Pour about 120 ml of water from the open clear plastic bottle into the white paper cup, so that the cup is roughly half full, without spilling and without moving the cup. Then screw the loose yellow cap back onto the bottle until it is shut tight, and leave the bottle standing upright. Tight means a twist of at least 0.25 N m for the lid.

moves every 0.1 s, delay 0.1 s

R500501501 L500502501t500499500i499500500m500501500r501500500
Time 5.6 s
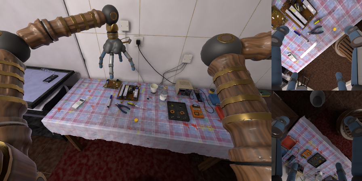C541 R668594304500600500401500513195t500390679i609500679m500609679r391500679e571537341 L469588407500600500599500487195t500610679i610500679m500390679r390500679e391536343

R500502504499500499500t500506500i494500500m500494500r506500500 L501502501t500494500i494500500m500506500r506500500
R500503508499501497500t500512500i489500500m500489500r511500500 L502503501500499500500t500488500i488500500m500511500r512500500
R500503516497501494500t500511500i489500500m500489500r511500500 L503506499500498500500t500489500i488500500m500511500r512500500
R500504525496501490500t500508500i489500500m500489500r511500500 L504509497500496500500t500491500i489500500m500511500r511500500
R498505533495502487500t500506500i489500500m500489500r511500500 L506511496500495500500t500495500i489500500m500511500r511500500
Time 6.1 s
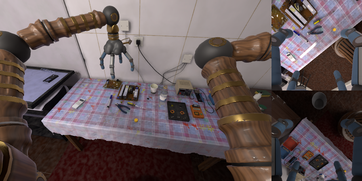C541 R668594309507600497401507515176t500402679i598500679m500598679r402500679e567541342 L470590406500600500599500489175t500597679i597500679m500402679r403500679e391536344

R497504537495502484500t500505500i489500500m500489500r511500500 L507512495500495500500t500495500i489500500m500511500r511500500
R497505539496502482500t500506500i489500500m500489500r511500500 L508513494500495500500t500494500i489500500m500511500r511500500
R497506538497502482500t500507500i489500500m500489500r511500500 L509513493499494500500t500493500i489500500m500511500r511500500
R498506537497501482500t500508500i489500500m500489500r511500500 L509512494499494500500t500492500i489500500m500511500r511500500
R498507536497501482500t500508500i490500500m500490500r510500500 L509513494500495500500t500492500i489500500m500511500r511500500
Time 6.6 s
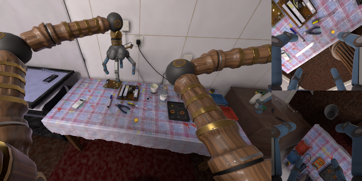C541 R668596329537592489409539517149t500412679i581500679m500581679r419500679e545560344 L474596402499600500600501500149t500587679i580500679m500419679r420500679e391537344

R498508535498500482500t500508500i496500500m500496500r504500500 L509513494500495499500t500491500i488500500m500512500r512500500
R498508534499500482500t500509500i497500500m500497500r503500500 L508513494500494499500t500491500i488500500m500512500r512500500
R498507534499499482500t500499500i499500500m500499500r501500500 L508513494500494500500t500491500i488500500m500512500r512500500
R497508533500499482500t500501500i491500499m500492499r508500499 L508513495500495500500t500491500i488500500m500512500r512500500
R497509532501499482500i499500500m500499500r501500500e480549483 L508513495500495500500t500489500i488500500m500512500r512500500
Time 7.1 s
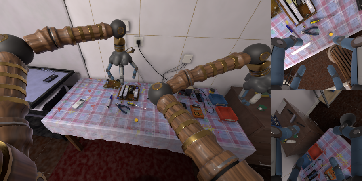C541 R667598347567573486428568516133t500421679i574500679m500574679r426500679e528586340 L478602398500600500599500511117t500573679i563500679m500437679r437500679e392539344

R497509531501498482500t500505500 L508513494500494500500t500488500i488500500m500513500r512500500
R497509530501497482500t500505499r497500500 L509513494499494500500t500488500i487500500m500513500r513500500
R497509529501496482500t500504500 L509513495499495500500t500488500i487500500m500513500r513500500
R498510528502496482500t500504499i492500499m500492499r508500499 L508513496500495500500t500487500i487500500m500513500r513500500
R497510527502495483500t500501500i500500499m500501500r499500500 L507513495500494500500t500487500i494500500m500506500r506500500
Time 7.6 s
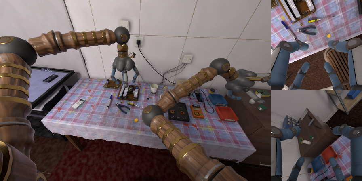C541 R665602365590543492459590516124t500427679i571500679m500571679r429500679e522618327 L483610394500600500597500523075t500552679i542500679m500458679r458500679e393541346

R497510525503495483500i502500500m500502500r498500500 L507513495500494500500t500487500i495500500m500505500r505500500
R496511525503494483500m500504500 L507513496500494500500t500497499i497500499m500503499r503500499
R496511524503493484500 L507514496500495500500t500496498i491500497m500510497r509500497
R497511523504492484500 L508514495500495500500t500496500i499500500m500501500r501500500
R496511523504491484500 L508513495500494499500t500496501
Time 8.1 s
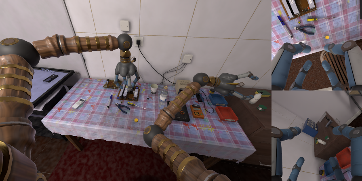C541 R663604378599515503484597518125t500427679i573500679m500573679r427500679e524637316 L486616391499600500595501532056t500542678i534500678m500466678r466500678e394543347

R496511521503491485500 L507513496500494500500t500497501
R495511520503490485500 L507514496500495500500t500497499i496500499m500504499r504500499
R495512519504489486500 L507514496500495500500t500498500i501500500m500499500r499500500
R495512518504488487500 L506513496500494500500i501500500m500499500r499500500
R495511517503487487500 L506513496500494500500
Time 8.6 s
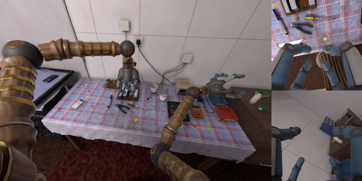C541 R659608389597486521508596525126t500427679i573500679m500573679r427500679e534657300 L489623388500600500590500543052t500537679i535500679m500465679r465500679e395545348

R494511517503486488500 L506514496500495500500
R493513516503485489500 L506514497500495500500
R493513515502485490500 L506514497500494500500
R492513514501484491500 L506514497500494500500
R490513513501483493500 L506514497499495500500
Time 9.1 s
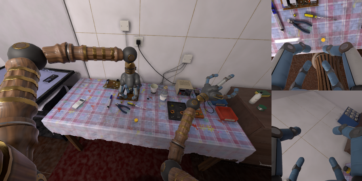C541 R654613399582466545520592534126t500427679i573500679m500573679r427500679e547670284 L492630385500600500585500553054t500537679i536500679m500463679r464500679e397547350

R489514512501482494500 L505514497499495500500
R488514511500482496500 L505514497500494500500
R486514510499482497500 L505514497501494500500
R484515509498482499500 L504514497500494500500
R483517508497482501500 L504514497500494499500
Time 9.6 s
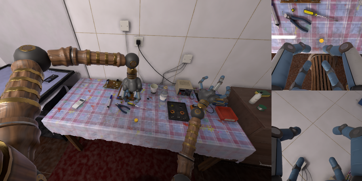C541 R645620405560460569514590540126t500427679i573500679m500573679r427500679e557677270 L494637383499600500578500562054t500537679i536500679m500463679r464500679e399550351

R484515507497484501500 L504513498500495499500
R488513505498488501500 L503510499500497500500
R491511504498490501500e492502493 L503508500500497500500
R491512504498491502500e487501496 L503508500500497500500
R485514504497489503500 L502510499500496500500
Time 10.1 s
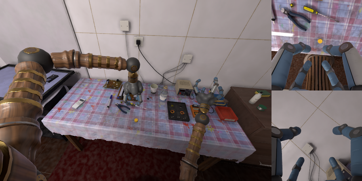C541 R636625408541465584501592538126t500427679i573500679m500573679r427500679e558679264 L496642382500600500573500568054t500537679i536500679m500463679r464500679e399553352

R481516503496486504500 L503513498500495500500
R478518501495484505500 L504514498500495500500
R477518500495483505500 L504514498500495500500
R477518500496483506500 L504515498500494500500
R477517499496484508500 L504515498500494500500
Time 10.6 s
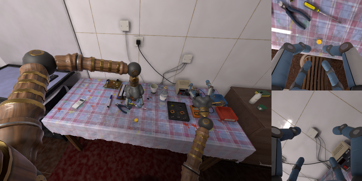C541 R624633408519474595483594529126t500427679i573500679m500573679r427500679e557680259 L498649380500600500566500575054t500537679i536500679m500463679r464500679e401555353

R475517498495484508500 L503515499500495500500
R474517497495484508500 L503514499500495500500
R474518496495485508500 L503514498500494500500
R474518495494485509500 L503515498500494500500
R473517495493485509500 L503515499500494500500
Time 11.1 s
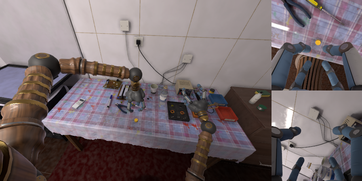C541 R608642406493484599462592512126t500427679i573500679m500573679r427500679e562682252 L499656378500600500557500582054t500537679i536500679m500463679r464500679e403559355

R473517495493486509500 L502515500500494500500
R472517494493486510500 L502515499500495500500
R472517494492487510500 L503515499500495500500
R472517494491487510500 L503515499500494500500
R471517494491487510500 L502515499500494500500
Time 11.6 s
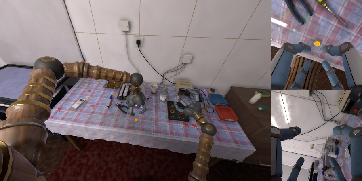C541 R591651401470495595445582487126t500427679i573500679m500573679r427500679e565682248 L501664377499600500548500588054t500537679i536500679m500463679r464500679e405563356

R475515494492489508500 L502513500500495499500
R480512495493492506500 L501511501500496499500
R486509497495494505500 L500508501
R492506499497496503500 L501506500500499500500
R497504500498498501500
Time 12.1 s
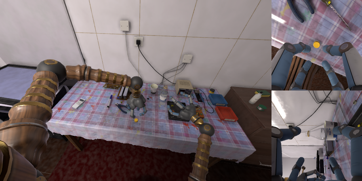C541 R579658398455501589438571467126t500427679i573500679m500573679r427500679e565682247 L501669377500600500541500591054t500537679i536500679m500463679r464500679e406567356

hold
hold
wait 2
L500502502
R501503502 L500503503
R501504503
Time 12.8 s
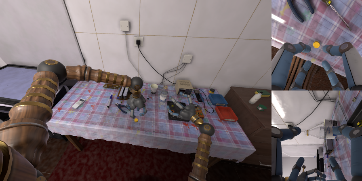C541 R579658398454502589438571467126t500427679i573500679m500573679r427500679e565682247 L501669377500600500541500591054t500537679i536500679m500463679r464500679e406567356

R501503502
hold
hold
R497504509 L501507500
R493507517 L501514499
R487512528 L501522500500499501500
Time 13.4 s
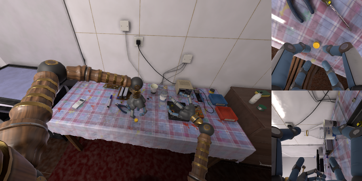C541 R578659399454502589438571467126t500427679i573500679m500573679r427500679e564682249 L501670377500600500541500591054t500537679i536500679m500463679r464500679e406568357

R483516536e482495524 L501528501
R481519539 L501531500
R481520538 L500529501
R485518531 L500525500
R489516523 L500520500
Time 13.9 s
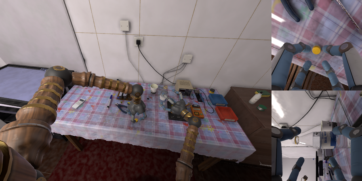C541 R569667417454501589438571467126t500427679i573500679m500573679r427500679e554678265 L502685376499600500540500592054t500537679i536500679m500463679r464500679e409576357

R494513515 L500514500
R496508510500500500500 L501509501
R499505505
hold
hold
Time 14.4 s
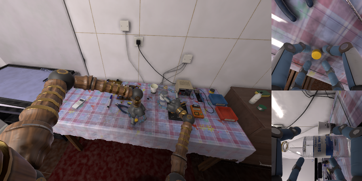C541 R565671425454501589438571467126t500427679i573500679m500573679r427500679e551676272 L502691376499600500540500592054t500537679i536500679m500463679r464500679e410580357

hold
hold
L500503502
L500505502
L501506501
L501506501
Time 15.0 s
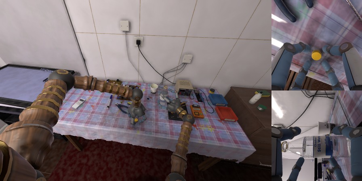C541 R565671425454501589438571467126t500427679i573500679m500573679r427500679e551676271 L501692376499600500540500592054t500537679i536500679m500463679r464500679e410580357

L500506501
L500502501
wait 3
Lt500501500
hold
Rt500501500i499500500m500499500r501500500 Lt500499500i499500500m500501500r501500500
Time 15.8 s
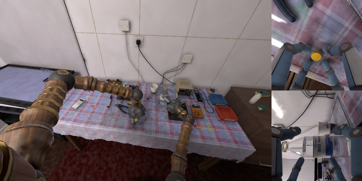C541 R565671425454501589438571467126t500427679i573500679m500573679r427500679e551676271 L502692376500600500540500592054t500537679i536500679m500463679r464500679e410581357

Rt500505500i495500500m500495500r505500500 Lt500495500i495500500m500505500r504500500
L500502501499500500500
Rt500505500i495500500m500495500r505500500 Lt500495500i495500500m500505500r505500500
Rt500505500i495500500m500495500r505500500 Lt500495500i495500500m500505500r505500500
Rt500505500i495500500m500495500r505500500 L501502501t500495500i495500500m500505500r505500500
Rt500505500i495500500m500495500r505500500 Lt500495500i495500500m500505500r505500500
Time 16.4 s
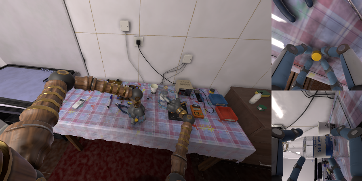C541 R565671425454501589438571467112t500435679i566500679m500566679r434500679e551676271 L501692376500600500540500592040t500529679i530500679m500470679r470500679e410581357

Rt500505500i495500500m500495500r505500500 Lt500495500i495500500m500505500r505500500
Rt500505500i495500500m500495500r505500500 Lt500495500i495500500m500505500r505500500
Rt500505500i495500500m500495500r505500500 Lt500495500i494500500m500505500r505500500
Rt500505500i495500500m500495500r505500500 Lt500499500i494500500m500501500r505500500
Rt500505500i495500500m500495500r505500500 Lt500498499i497500499m500503499r502500499
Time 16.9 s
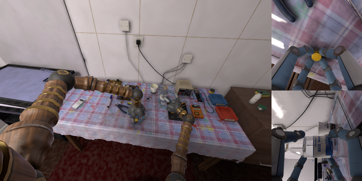C541 R565671425454501589438571467097t500443679i559500679m500559679r441500679e551676271 L502692376500600500540500592029t500523680i524500680m500475680r476500679e410581357

Rt500505500i499500500m500495500r505500500 Lt500495497i493500496m500508496r507500496
Rt500501500i501500500m500495500r505500500 Lt500492496i489500494m500513494r511500494
Rt500499500m500499500r505500500 Lt500491496i487500493m500514493r512500494
Rr505500500
Rm500501500r505500500 Lt500492496m500512494
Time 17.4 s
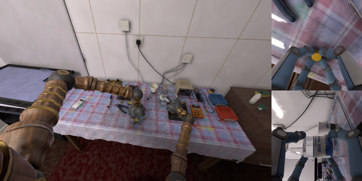C541 R565671425454501589438571467091t500445679i559500679m500555679r447500679e551676271 L502692376499600500540501592026t500522679i523500679m500476679r477500679e410581357

Rt500505499i493500499m500494499r505500499
Rt500511497i485500496m500485496r512500496
Rt500516496i477501494m500478494r519500494
Rt500515495m501480494r520499493
Ri483503496m503483495
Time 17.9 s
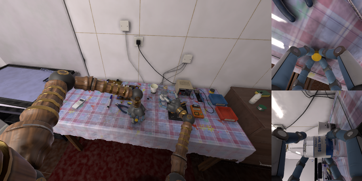C541 R565671425454501589438571467081t500448678i552498678m498549678r451501678e551676272 L502692376500600500540500592026t500522679i523500679m500476679r477500679e410581357

Rt500514496m504485495
Rr519498494
Rr518497494
hold
R501501501 L500501501
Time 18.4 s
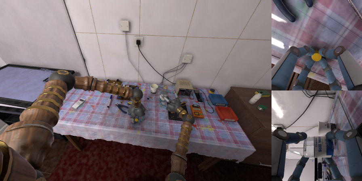C541 R565671425454501589438571467079t500449678i551498678m498548677r452501678e551676272 L502692376500600500540501592026t500522679i523500679m500476679r477500679e410581357

R501498501 L500500501500499500500
R502491502 L501498501500498500500
R502482503i486504496r517494495 L501495501500498500500
R502475508502500496500t500510497i485505496m503485496r516491495 L501494501500497500500
R504472513504500491500 L500494500500495500500
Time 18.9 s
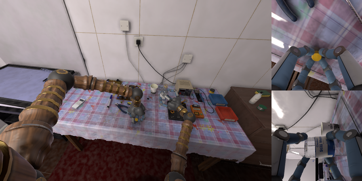C541 R565663426454502589440573467077t500451678i551498678m499548677r454503678e550675274 L502690376500600500536500593026t500522679i523500679m500476679r477500679e409580357

R505476516505500488500 L500494501500495500500
R505483517505501486500 L500495501500495500500
R505489519506501485500i486505496m504485495r517490494 L501495501500494500500
R506491522506501484500 L501495501500494500500
R507495526506501484500 L500496501500494500500
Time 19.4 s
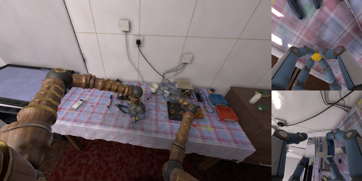C541 R567654435455504589459588475077t500451678i551499678m498548678r453502678e549671283 L502686376500600500527500596026t500522679i523500679m500476679r477500679e408578357

R508498529506501485500 L500496500500494500500
R509502531506501485500i486506496r517489494 L501496500500494500500
R510505532506501485500 L501496501499494500500
R509509532506501485500 L501497501499494500500
R509512533506501484500m506485496r517489494 L501497501500494500500
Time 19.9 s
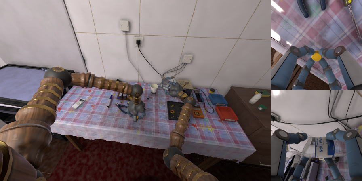C541 R572654451458506590487598487077t500451678i551499678m498547677r453502678e551662298 L501683376500600500515500599026t500522679i523500679m500476679r477500679e408577356

R509514532506501484500 L501497501500495500500
R509515530506501484500 L500497501500495500500
R508516528506501485500m507485495r517488493 L500496501500494501500
R507515524505501487500 L500496501500494500500
R506514519504501489500 L501497501500495500500
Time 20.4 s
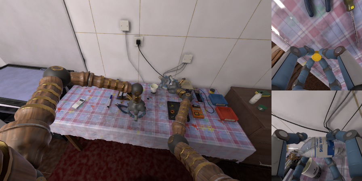C542 R576661467460507591517599500077t500451678i550499678m497547678r453501678e558652310 L502680376500600500504500600026t500522679i523500679m500476679r477500679e407575356

R504512514503501491500 L500498501500496500500
R502509510502501493500i487506496m508486495 L500498501500497500500
R501507506502500496500
R501504504501500498500 L501501500500499500500
R502503502
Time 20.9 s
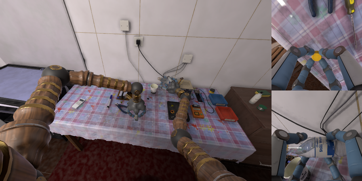C542 R577665473462507592530595505077t500451678i550499678m497547677r453501678e562647316 L501679376500600501498499600026t500522679i523500679m500476679r477500679e407574356

Rt499511496m509486495
hold
R500502502500500499500
R500503502502500495500
R499505503505500488500
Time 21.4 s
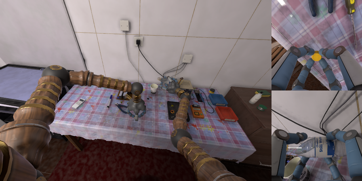C542 R577665473462508592533594505077t500451678i550499678m498547677r453501678e562647316 L502679375500600501498499600026t500522679i523500679m500476679r477500679e407574356

R499508503506500485500m510486495
R500508502506500485500t500514496i482501495m503482494r520499494
R500507502505500487500
R501504502504500490500 L500501501i489499494m501513494r512499494
R501502501503500493500i483502495m503480494
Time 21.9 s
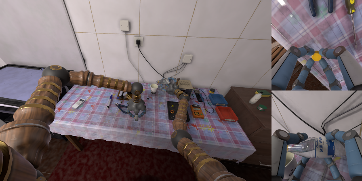C542 R577668473464508593554583514076t500452678i548498677m497547678r453504678e563648315 L502679375500600501498499600026t500522679i523500679m500476679r477500679e407574356

R500501501502500494500
R500501502502500495500
R500502502501500497500
R501502502501500498500t500513496i484502495r521496493
R501502501501500498500
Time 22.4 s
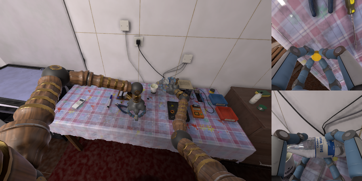C542 R577668473465508593561577516076t500452678i547498677m496548678r453504678e562649315 L501679375500600501498499600026t500522679i523500679m500476679r477500679e406574356

R501502501501500498500
hold
hold
R500502502500500499500
hold
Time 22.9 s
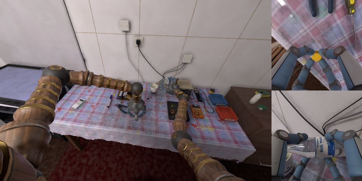C542 R577668473465508593563576517075t500453678i547497677m496548678r453504678e562649314 L501679375500600501498499600026t500522679i523500679m500476679r477500679e406574356

hold
hold
R501502501501500499500
hold
R501502502
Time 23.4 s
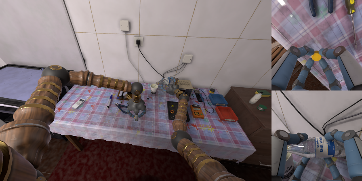C542 R577668473465508593564575518075t500453678i547497677m496547678r453504678e562649314 L501679375500600501498499600026t500522679i523500679m500476679r477500679e406574356

hold
R501502502500500499500
hold
hold
R501502501501500499500
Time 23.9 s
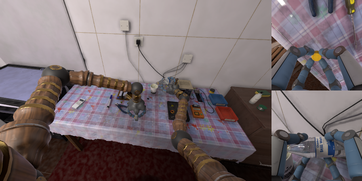C542 R577668474465508593565574518075t500453678i547497677m496547678r453504678e563649314 L501679375500600501498499600026t500522679i523500679m500476679r477500679e406574356

hold
hold
hold
R500502502500500499500
Lm499513493r512500494
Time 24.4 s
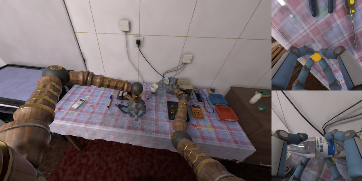C542 R577668473465508593565573518075t500453678i547497677m496547678r453504678e563649314 L501679376500600501498499600026t500522679i523500679m500476679r477500679e406574356

hold
hold
R501502501500500502500
R501502501498500506500
R501502502496500511500 L501498501500499500500
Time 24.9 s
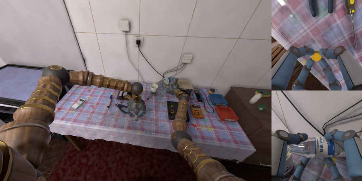C541 R577668473465508593564575518075t500453678i547497677m496547678r453504678e563649314 L501679376500600501498499600026t500522679i523500679m500476679r477500679e407574356

R501501502495500515500 L502492502500497500500
R501498502494500516500 L503482503499494500500
R501495502493500517500 L504472504499491500500
R500493499493500517500 L508462507500488500500
R498493494494500517500 L511457509500486501500
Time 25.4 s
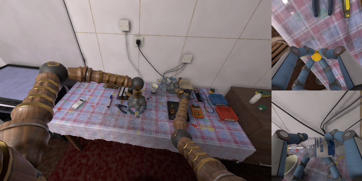C542 R577665473463508592538592508075t500453678i547497677m496547678r453504678e562647316 L503668377500600500486500599026t500522679i523500679m500476679r477500679e406570356

R496490486494500517500 L515456512500484501500i489501495m501513494
R494486477493499517500 L518458514499484500500
R491485470493499516500e478524472 L521460516499484500500
R489485466494500516500 L524462518500483500500
R488487463494500517500 L527465520500483500500
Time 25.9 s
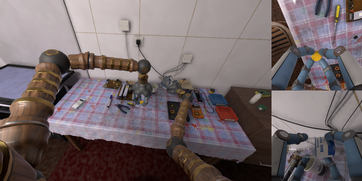C541 R573658461460508591507600494075t500453678i547497677m496547678r454505678e555655308 L512643384500600500457500590026t500522679i523501679m501476679r477500678e413557357

R488490462494499517500 L529468523500483500500
R488493462495499517500 L532472525500483500500
R488496461495499517500 L534475527500483500500
R488500462494499518500 L535480528500483500500
R489504465494498518500 L536484528501484500500i488499494m499513493r511500494
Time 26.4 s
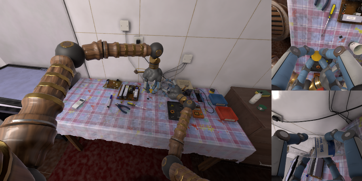C541 R566652438458506590474595481074t500453678i547497677m496547678r454505678e548668289 L529626397500600499429501571026t500522679i523501679m501476679r477500678e432549360

R491509471494498517500 L535489527501485500500
R492512476494499517500 L534493526501486500500
R493515480495499517500 L531497525501487500500
R495519484495499515500 L529499524501488500500
R497523488496499511500 L526502523502489500500
